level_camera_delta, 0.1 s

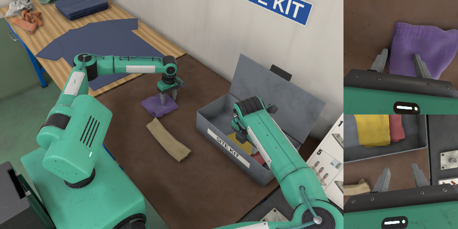R 254 804 632, 18 97 15, 61 1 -79, 49. L -36 998 1082, -5 100 -4, -83 -6 -56, 58. Base. Camera 1012, -1 71 70, 100 2 0

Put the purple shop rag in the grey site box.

R500500500 L500504500500500500501 B500500500
